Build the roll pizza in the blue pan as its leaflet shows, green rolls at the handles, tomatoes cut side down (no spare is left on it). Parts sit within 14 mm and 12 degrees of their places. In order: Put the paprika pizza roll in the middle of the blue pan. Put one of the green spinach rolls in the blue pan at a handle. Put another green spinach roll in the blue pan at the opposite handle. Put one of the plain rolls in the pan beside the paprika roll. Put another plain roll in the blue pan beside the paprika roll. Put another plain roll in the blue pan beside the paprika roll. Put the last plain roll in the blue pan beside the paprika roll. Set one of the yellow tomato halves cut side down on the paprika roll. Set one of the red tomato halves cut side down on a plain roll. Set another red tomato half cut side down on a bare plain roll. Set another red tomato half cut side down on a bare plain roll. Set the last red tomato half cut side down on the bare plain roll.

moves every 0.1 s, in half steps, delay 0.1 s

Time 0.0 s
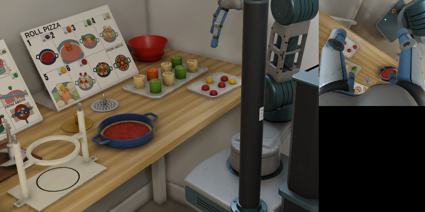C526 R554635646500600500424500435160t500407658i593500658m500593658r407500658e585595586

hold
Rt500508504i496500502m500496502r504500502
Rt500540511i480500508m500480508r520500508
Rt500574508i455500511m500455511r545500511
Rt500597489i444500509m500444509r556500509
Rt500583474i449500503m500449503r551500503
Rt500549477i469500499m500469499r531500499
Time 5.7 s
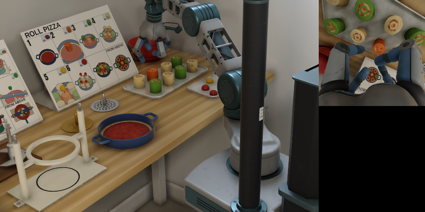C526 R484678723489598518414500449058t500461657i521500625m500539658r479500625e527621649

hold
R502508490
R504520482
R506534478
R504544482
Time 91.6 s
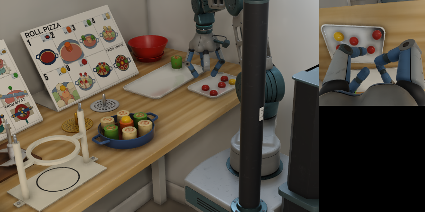C526 R533686691500600501400500496042t500469657i521500625m500530657r479500625e558599626

R502550501e503510517
R500538500
R501522498
hold
hold
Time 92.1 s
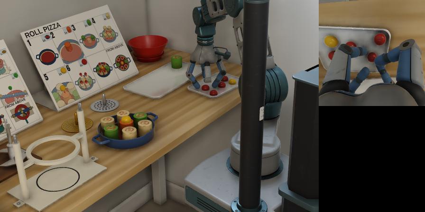C526 R534697691500600500400500496042t500469657i521500625m500530657r479500625e558602630

hold
R500500500
Rt500511500m500492501
Rt500513500
Rm500492500
Rm500493499
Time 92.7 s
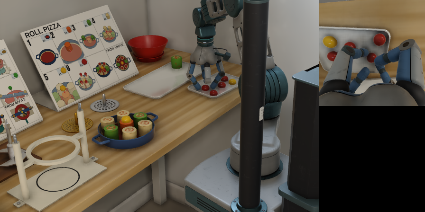C526 R534697691500600500400500496029t500477658i521500625m500525658r479500625e558602630

Rt500503500m500491498
Rt500504499m500489498
Rt500506499m500488497
Rt500508497m500486496
Rt500509496m500484493
Rt500510495m500483492
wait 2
R500488500
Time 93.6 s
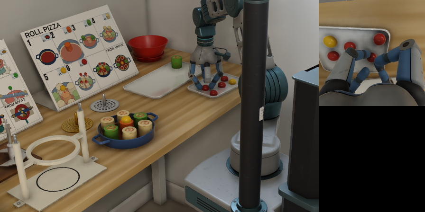C526 R534697691500600500400500496020t500481658i521500625m500521660r479500625e558601630

R498474499
R485458489
R467452476
R445456456
R430464443
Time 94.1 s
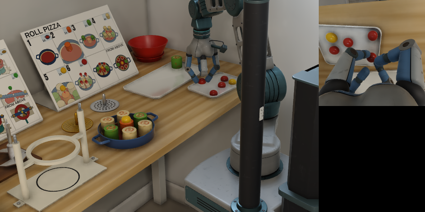C526 R529687687500600500400500497020t500481658i521500625m500520660r479500625e557599626

R420474436
R418482435
R419486433
R421488429
R424490427
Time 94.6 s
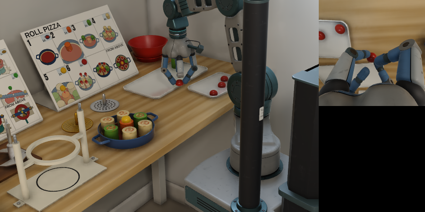C526 R507682670501600500400501497020t500481658i521500625m500521660r479500625e551596616

R427490426
R427488426
R427488426
R425486425
R425486425
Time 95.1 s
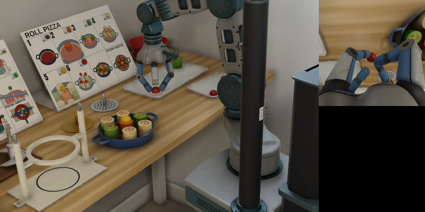C526 R487678650501600500400501496020t500481658i521500625m500521660r479500625e544595609

R424488427
R428488428
R435490436e465504495
R446494446
R461498461
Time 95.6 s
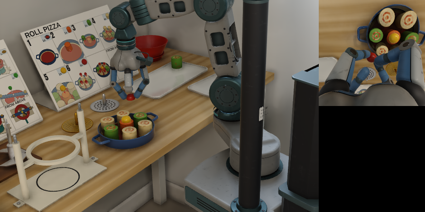C526 R467675631501600501400501496020t500481658i521500625m500521660r479500625e534595606

R473500474
R488500488
hold
R500500500499500502500
hold
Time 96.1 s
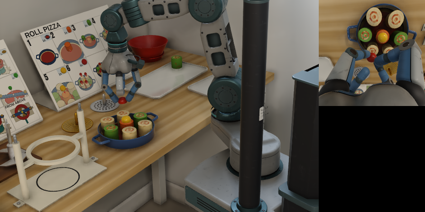C526 R463675626500600500400500496020t500481658i521500625m500521660r479500625e530596605

hold
R500514500
R499528497
R499538497
R501538498
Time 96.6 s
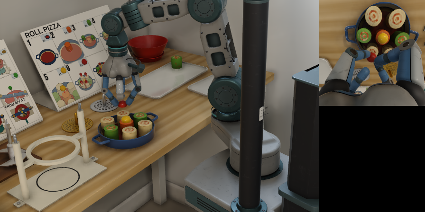C526 R462679626500600500400500496020t500481658i521500625m500521660r479500625e529596605

R500528500
R500516500
R500508500
hold
hold
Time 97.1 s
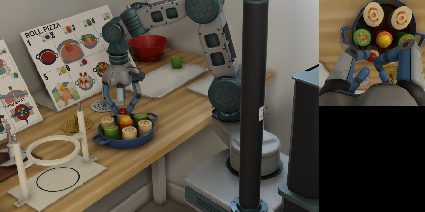C526 R462685626500600500400500496020t500481658i521500625m500521660r479500625e528596606

Rt500488500m500509500
Rt500489497m500508499
Rt500489496
Rt500491499m500508500
Rt500497501m500504499
Rt500500502m500502499
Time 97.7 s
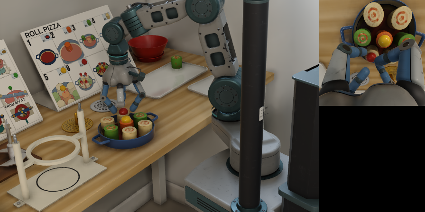C526 R462685626500600500400500496041t500468655i521500625m500529659r479500625e528596606

Rt500503501
Rt500502501
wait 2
R500486500
R503470504
R517460515
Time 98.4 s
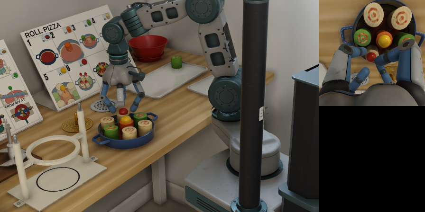C526 R462684626500600500400500497042t500469658i521500625m500530658r479500625e528596606

R535460530500502500500
R557472549499504502500
R574486564499506502500
R584496571
R583502572500504500500
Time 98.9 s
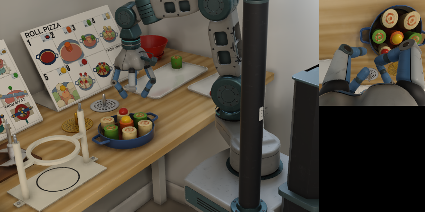C526 R474676636499600500400499499042t500469658i521500625m500530658r479500625e539595606

R581506572500506500500
R581508572500506500500
R582512570500504500500
R582514570501504498500
R582514570501506498500
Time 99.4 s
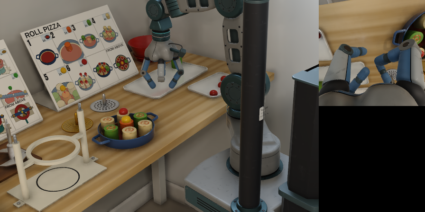C526 R497677655498600499400498503042t500469658i521500625m500530658r479500625e550595609

R582512570501506498500
R583512568501506498500
R583510568
R585508569502504501500
R586510567501506498500
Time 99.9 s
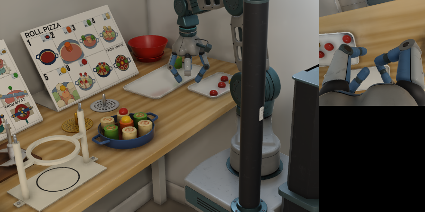C526 R520681673499600499400499508042t500469658i521500625m500530658r479500625e557596615

R586510567501506498500e527512537
R582510565501504498500
R575508557503504499500
R561508549503504499500
R543508536
